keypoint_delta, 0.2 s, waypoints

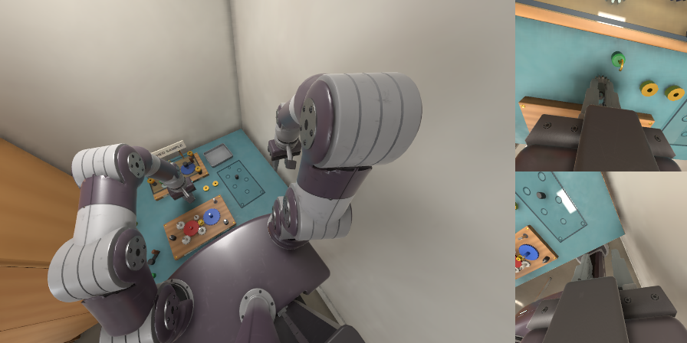R 85 521 349, 1 100 0, 97 -1 26, 36. L -315 741 315, 0 100 0, 85 0 53, 13. Base. Camera 766, 0 85 52, 100 0 0

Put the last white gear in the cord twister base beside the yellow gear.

R500500500500500500500500500 L501493500489500493510500507 B500500500
